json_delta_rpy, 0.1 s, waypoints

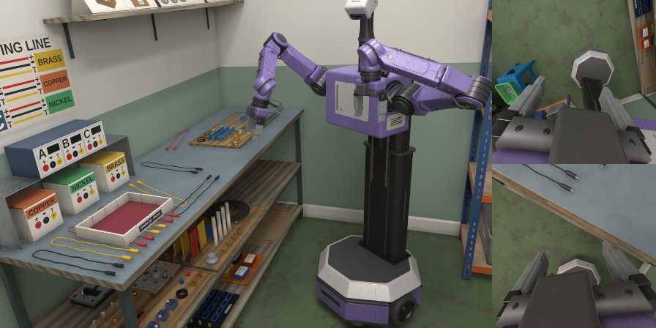R 530 -163 183, 26 -18 -95, -27 -96 10, 94. L 318 281 302, 0 0 -100, 0 -100 0, 94. Base. Camera 1372 1270 714, -45 -81 -37, -85 51 -8

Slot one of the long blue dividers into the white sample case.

{"right": {"position": {"x": 30.2, "y": -39.9, "z": -20.1}, "rotation": {"roll": -1.7, "pitch": -11.9, "yaw": -6.8}}, "left": {"position": {"x": 0.1, "y": 0.2, "z": -1.0}}, "base": {"forward": -0.3, "left": 0.0, "turn_left": 0.0}}
